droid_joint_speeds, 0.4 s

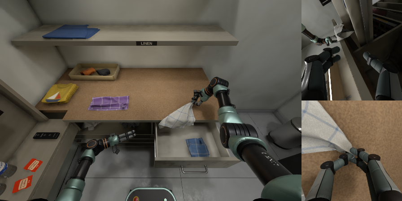R joints 46 15 46 28 -81 -9, 687 -323 831, 26 26 -93, 97 -7 25, 0, tips 0 -6 144, 12 4 147, -12 0 145. L joints -5 12 75 101 -63 -139, 471 124 763, 46 -87 -18, 39 38 -84, 57, tips 0 37 145, 12 -37 146, -12 -36 146. Torso joints 705. Base. Head 0 48. Camera 132 0 1465, 67 0 -74, 0 -100 0

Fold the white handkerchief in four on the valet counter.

[0.02, 0.03, -0.05, 0.02, 0.01, -0.04, 1.00, 0.000, 0.000, 0.000, 0.000, 0.000, 0.000, 0.000, 0.000, 0.000, 0.15, 0.03, -0.22, 0.02, -0.21, -0.47, 0.53, 0.000, 0.000, 0.000, 0.000, 0.000, 0.000, 0.000, 0.000, 0.000, 0.000, 0.000, 0.000, 0.000, 0.00, 0.00]
